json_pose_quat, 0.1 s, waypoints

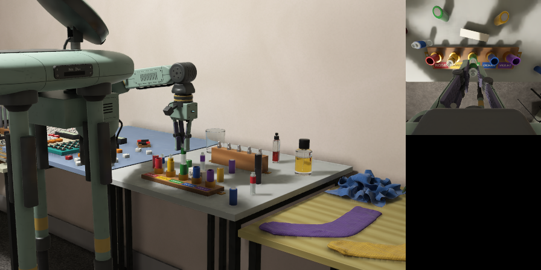R 502 -119 137, 0 0 -100, -9 -100 0, 16. Base. Camera -848 -1199 512, 79 58 -19, 60 -80 0
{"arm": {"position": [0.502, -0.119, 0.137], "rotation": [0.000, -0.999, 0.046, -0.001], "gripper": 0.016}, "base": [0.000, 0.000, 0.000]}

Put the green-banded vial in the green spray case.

{"arm": {"rotation": [-0.001, -0.999, 0.045, 0.001], "gripper": 0.000}, "base": [-0.001, 0.000, 0.000]}
